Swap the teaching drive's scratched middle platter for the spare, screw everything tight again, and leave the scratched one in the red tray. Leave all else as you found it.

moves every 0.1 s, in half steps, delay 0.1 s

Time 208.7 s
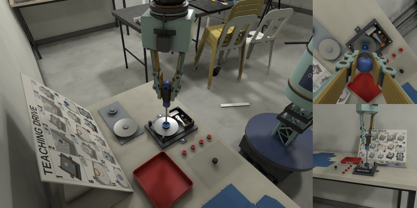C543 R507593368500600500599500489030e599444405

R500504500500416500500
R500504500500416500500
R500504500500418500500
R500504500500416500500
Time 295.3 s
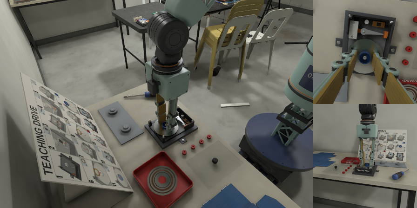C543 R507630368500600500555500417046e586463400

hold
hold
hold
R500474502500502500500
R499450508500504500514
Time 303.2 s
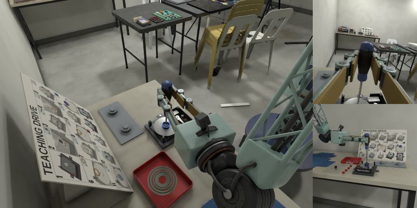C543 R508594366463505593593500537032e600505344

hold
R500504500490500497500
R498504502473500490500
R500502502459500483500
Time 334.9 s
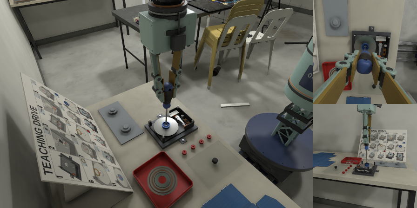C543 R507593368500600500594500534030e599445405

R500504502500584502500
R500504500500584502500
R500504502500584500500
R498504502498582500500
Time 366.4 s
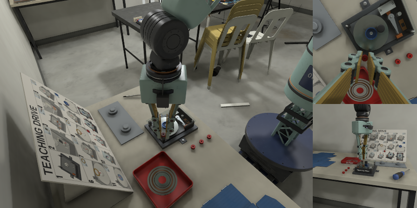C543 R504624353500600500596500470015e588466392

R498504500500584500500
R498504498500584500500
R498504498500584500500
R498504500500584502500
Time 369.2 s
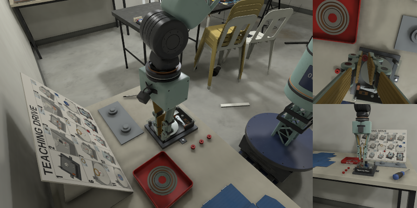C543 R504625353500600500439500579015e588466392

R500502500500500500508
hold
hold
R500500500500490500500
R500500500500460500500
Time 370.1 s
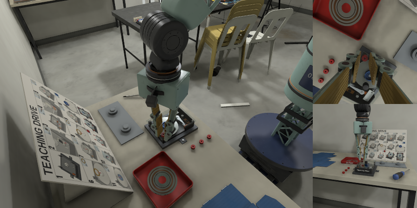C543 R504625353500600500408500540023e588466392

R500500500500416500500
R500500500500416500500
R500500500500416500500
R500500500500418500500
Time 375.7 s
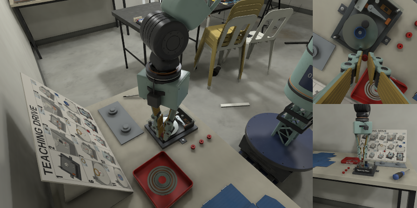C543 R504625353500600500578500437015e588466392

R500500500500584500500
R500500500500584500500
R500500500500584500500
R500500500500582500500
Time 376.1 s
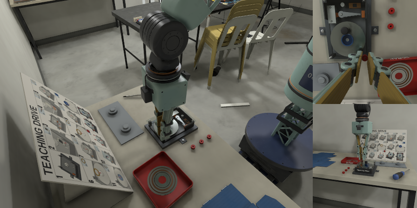C543 R504625353500600500519500402015e588467392

R500500500500582500500
R500500500500584502500
R500500500500584502500
R500500500500584500500
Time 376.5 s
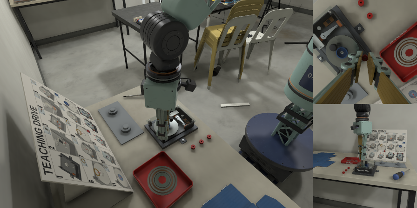C543 R504625353499600500466500406015e588466391

R500500500498582498500
R500500500498582500500
R500498500500584502500
R500498500500584500500
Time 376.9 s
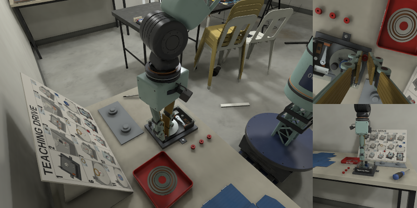C543 R504625353500600500417500444015e588466392

R500498500500582500500
R500498500498582500500
R500498500500584500500
R500498500500584500500
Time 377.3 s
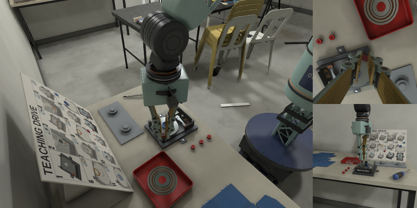C543 R504625353500600500400500502015e588466392

R500498500500584500500
R500498500500584500500
R500498500500582500500
R500498500500582500500
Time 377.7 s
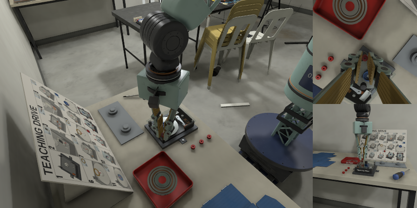C543 R504625353500600500420500560015e588467392

R500498500500562502500
R500498500500528500500
R500498500500506500500
hold
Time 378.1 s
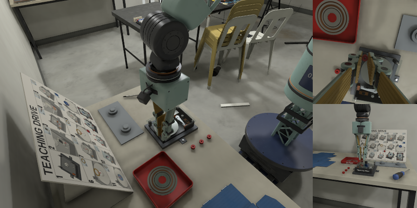C543 R504625353500600500440500580015e588466392

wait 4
R500496500
hold
hold
R500496500500500500510
R500496500500500500508
hold
hold
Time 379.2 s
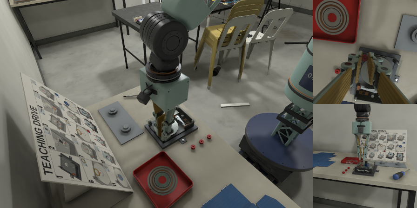C543 R504625353500600500439500580018e588466392

hold
hold
R500502500500492500500
R500500500500462500500
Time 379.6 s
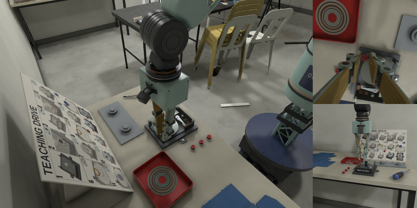C543 R504625353500600500439500579023e588466392

R500500500500432500500
R500500500500418500500
R500500500500416500500
R500500500500416500500
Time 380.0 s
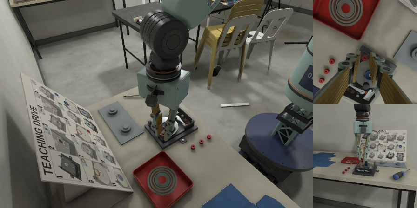C543 R504625353500600500406500534023e588466392

R500500500500418500500
R500502500500418500500
R500500500500416500500
R500500500500416500500
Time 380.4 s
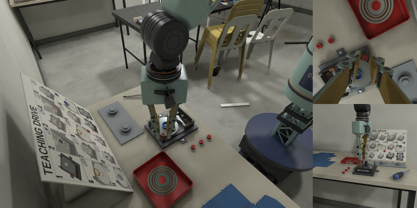C543 R504625353500600500402500481023e588466392

R500500500500418500500
R500500500500418500500
R500500500500416500500
R500500500500416500500
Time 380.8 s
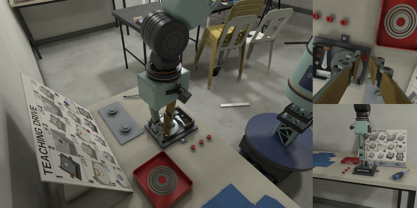C543 R504625353500600500432500427023e588466392

R500500500500418500500
R500500500500418500500
R500500500500416500500
R500500500502416500500
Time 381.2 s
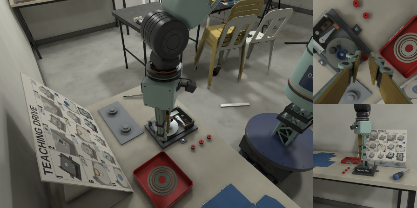C543 R504625353500600500487500401023e588466392

R500500500502418500500
R500500500500418500500
R500500500500416500500
R500500500500416500500
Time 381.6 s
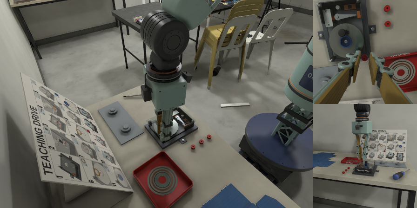C543 R504625353500600500547500412023e588466392

R500500500500418500500
R500500502500418500500
R500500500500416500500
R500500500500416500500
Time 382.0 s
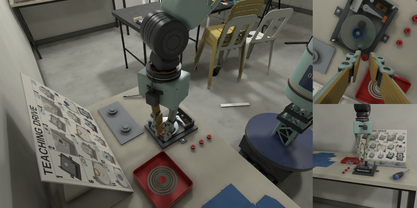C543 R504625353500600500589500455023e588466392

R500500500500418500500
R500500500500418500500
R500500500500416500500
R500500500500416500500
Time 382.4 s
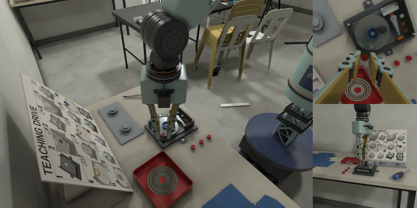C543 R504625353500600500597500523023e588466392

R500500500500418500500
R500500500500418500500
R500500500500416500500
R500500500500416500500
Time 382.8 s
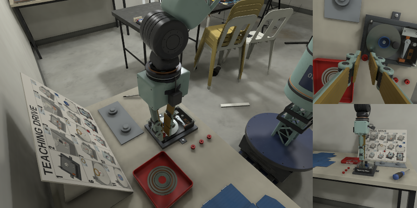C543 R504625353500600500571500570023e588466392

R500500500500418500500
R500500500500418500500
R500498500500416500500
R500500500500416500500
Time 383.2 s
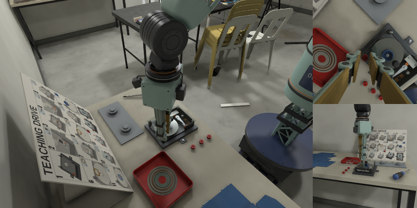C543 R504625353500600500518500598023e588466392

R500502500500430500485
R500500500500462500500
hold
hold
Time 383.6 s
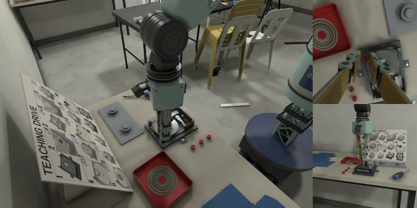C543 R504625353500600500477500597018e588466392

R500500500500500500500
hold
R500500500500512500500
R500500500500544500500
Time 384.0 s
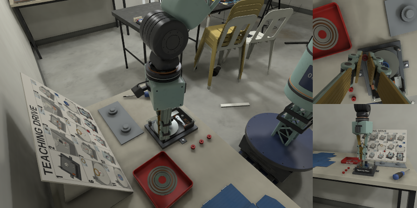C543 R504625353500600500478500598015e588466392

R500500500500572500500
R500500500500584500500
R500500500500584500500
R500500500500584500500
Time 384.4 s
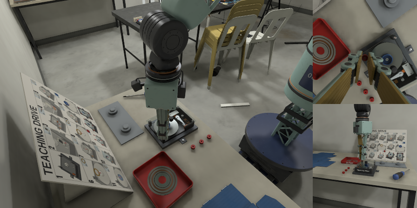C543 R504625353500600500529500596015e588466392

R500500500500582500500
R500500500500582500500
R500500500500584500500
R500500500500584500500
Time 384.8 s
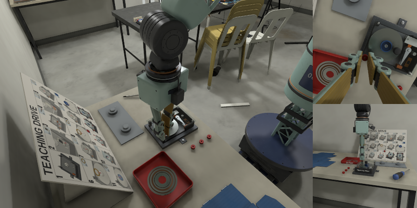C543 R504625353500600500579500561015e588466392

R500500500500584500500
R500500500500582500500
R500500500500582500500
R500500500500584500500
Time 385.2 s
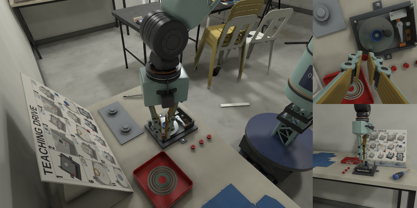C543 R504625353500600500600500496015e588466392

R500500500500584500500
R500500500500582500500
R500500500500582500500
R500500500500584500500
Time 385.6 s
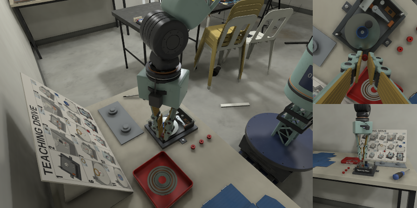C543 R504625353500600500583500445015e588466392

R500500500500584500500
R500500500500584500500
R500500500500584500500
R500500500500582500500
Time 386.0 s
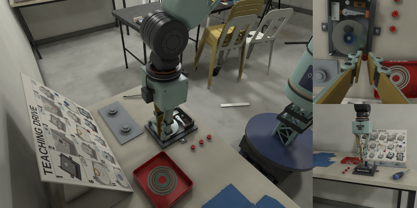C543 R504625353500600500535500406015e588466392

R500500500500582500500
R500500500500584500500
R500500500500584500500
R500500500500582500500
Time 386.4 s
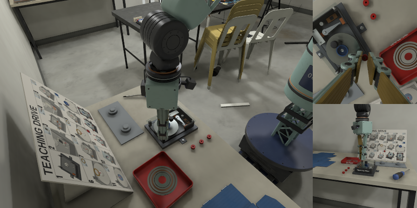C543 R504625353500600500474500403015e588466392

R500500500500582500500
R500500500500584500500
R500500500500584500500
R500500500500582500500
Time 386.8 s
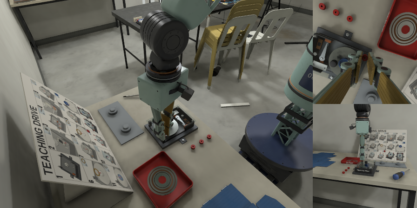C543 R504625353500600500418500442015e588466392

R500500500500582500500
R500500500500584500500
R500500500500584500500
R500500500500582500500
